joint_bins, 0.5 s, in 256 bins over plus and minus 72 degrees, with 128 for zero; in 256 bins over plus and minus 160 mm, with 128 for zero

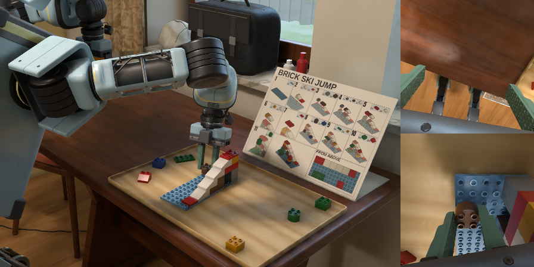R joints -41 130 41 95 107 -67 22, 477 -375 42, -20 -4 -98, 20 -98 0, 30. L joints 130 19 -85 106 102 -96 87, 431 31 245, 0 0 -100, 0 -100 0, 110. Torso joints 377. Base. Camera -590 -1144 711, 74 55 -39, 60 -80 2

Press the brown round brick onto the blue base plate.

125 129 128 127 127 131 128 0 128 128 128 128 128 128 128 255 128 128 128 128
